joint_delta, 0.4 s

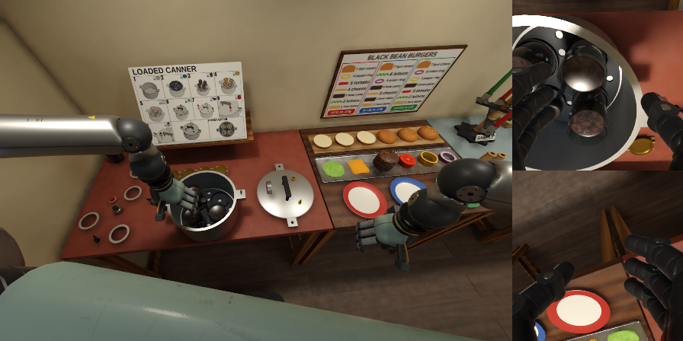R joints 107 65 -126 135 -70 -10 70, 355 -296 1009, 1 0 -100, 6 100 1, 45, tips 0 -30 145, 23 32 147, 0 32 147, -23 33 147. L joints 100 65 -120 128 -71 -10 70, 378 312 993, 0 0 -100, -17 99 0, 81, tips 0 50 145, 23 -49 147, 0 -48 147, -23 -48 147. Torso joints 872. Base. Camera 128 12 1591, 59 10 -80, 16 -99 0

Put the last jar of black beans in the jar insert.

R499500500500501499500501t500500500i500500500m500500499r500501500 L504546509515481502834501t500500500i500500500m500500500r500500500 B500500500
